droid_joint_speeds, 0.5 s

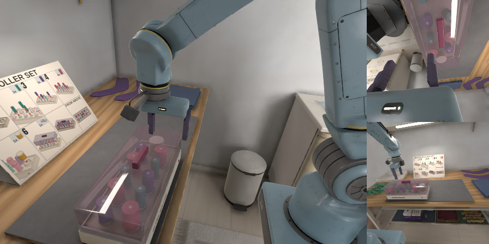R joints -3 18 -6 111 -14 59 71, 501 -12 244, 1 0 -100, 100 -1 1, 72. Torso joints 526. Base. Camera 364 413 523, 13 -86 -50, -98 -19 7

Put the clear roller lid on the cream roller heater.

done
